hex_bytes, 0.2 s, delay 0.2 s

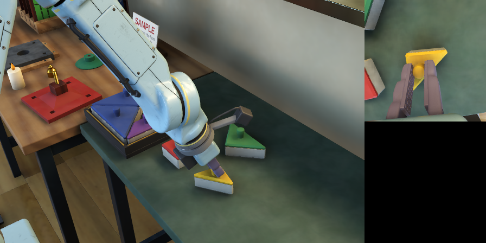R 22 547 637, 37 91 20, 46 1 -89, 14. Camera 600, -4 56 82, 100 8 0

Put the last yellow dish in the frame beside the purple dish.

84A7FD760800800800FFF
